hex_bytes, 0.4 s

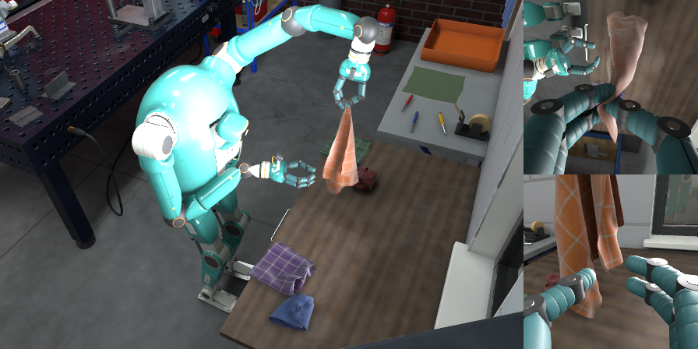R 125 1121 1138, 99 5 -12, -12 0 -99, 28, tips 0 -23 146, 12 22 147, -12 22 147. L 225 833 1149, -17 98 -11, 90 11 -43, 0, tips 0 2 142, 12 -4 144, -12 -7 146. Base. Camera 2078, -3 70 71, 100 4 0

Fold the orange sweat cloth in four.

7F57B68796807D181BC62800800800800800800800800800800800800800800800FFF800800800800800800800800800800800800
